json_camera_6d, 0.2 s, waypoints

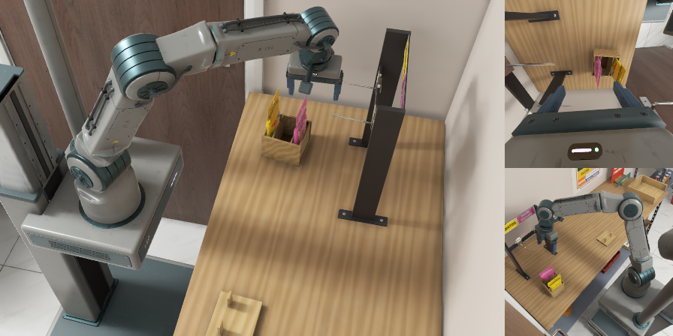R 142 -177 1356, 7 43 90, -98 -14 14, 93. Base. Camera 1256, 0 -62 -78
{"arm": {"position": [0.142, -0.177, 1.356], "rotation": [-0.189, 0.892, -0.411, -0.979, -0.142, 0.143], "gripper": 0.093}, "base": [0.000, 0.000, 0.000]}

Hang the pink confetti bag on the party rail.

{"arm": {"position": [0.125, -0.178, 1.372], "rotation": [0.045, 0.905, -0.423, -0.999, 0.043, -0.014], "gripper": 0.099}, "base": [0.000, 0.000, 0.000]}
